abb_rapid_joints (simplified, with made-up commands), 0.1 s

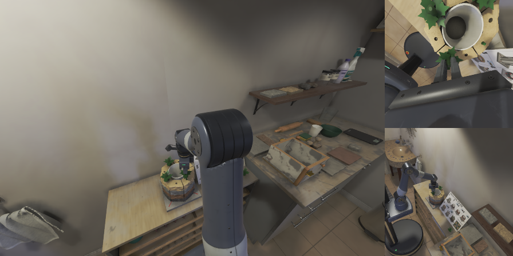R joints 5 25 96 0 59 108, 461 -36 260, 1 0 -100, 92 -40 1, 12. Torso joints 582. Base. Camera 23 117 829, 77 -34 -54, -40 -92 0
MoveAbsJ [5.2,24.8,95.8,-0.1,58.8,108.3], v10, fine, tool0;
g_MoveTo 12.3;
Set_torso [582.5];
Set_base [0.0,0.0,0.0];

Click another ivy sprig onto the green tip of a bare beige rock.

MoveAbsJ [5.5,24.9,96.3,-0.1,58.2,107.9], v20, fine, tool0;
g_MoveTo 0.1;
